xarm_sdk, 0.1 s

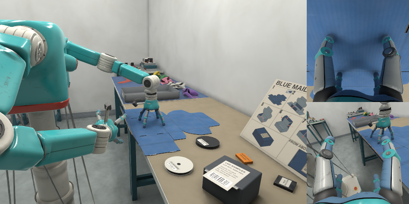R 259 -199 907, 32 91 -25, 49 -39 -78, 126, tips 0 -73 123, 73 0 123, 0 72 123, -72 0 123. L 508 8 812, 0 0 -100, -64 77 0, 126, tips 0 73 123, 73 0 123, 0 -73 123, -73 0 123. Base. Camera 155 -936 1229, 34 89 -29, 93 -36 0
right.set_servo_cartesian([258.7, -198.7, 906.7, -107.9, -34.5, -8.7])
right.set_gripper_position(850)
right.move_thumb(0.0, -72.7, 123.2)
right.move_index(72.7, 0.0, 123.3)
right.move_middle(0.0, 72.4, 123.3)
right.move_ring(-72.4, 0.0, 123.3)
left.set_servo_cartesian([508.3, 8.3, 812.4, 180.0, 0.0, -140.0])
left.set_gripper_position(850)
left.move_thumb(0.0, 72.8, 123.2)
left.move_index(73.0, 0.0, 123.2)
left.move_middle(0.0, -73.1, 123.3)
left.move_ring(-73.1, 0.0, 123.1)
base.move(0.0, 0.0, 0.0)

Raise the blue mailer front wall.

right.set_servo_cartesian([259.9, -198.9, 905.9, -107.8, -34.4, -8.7])
right.move_thumb(0.0, -72.5, 123.2)
right.move_index(72.7, 0.0, 123.0)
right.move_middle(0.0, 72.3, 123.3)
right.move_ring(-72.3, 0.0, 123.3)
left.set_servo_cartesian([506.3, 10.2, 801.9, 179.8, 0.1, -140.3])
left.set_gripper_position(795)
left.move_thumb(0.0, 68.3, 124.8)
left.move_index(67.1, 0.0, 125.9)
left.move_middle(0.0, -68.1, 125.3)
left.move_ring(-68.8, 0.0, 124.8)
